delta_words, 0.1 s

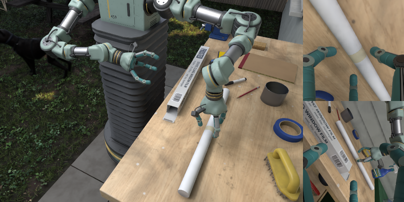R 9 539 830, 94 21 -26, -13 -49 -86, 112, tips 0 -64 147, 56 32 146, -55 32 147. L 245 641 581, 13 99 -6, -88 14 45, 75, tips 0 45 147, 40 -23 146, -40 -23 147. Camera 693, 1 66 75, 100 -1 0

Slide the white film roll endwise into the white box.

R right 0 open 1t500500500i500500500m500500500 L right 2 down 19 near 1 tipaway 0 open 1i500500500m501500499
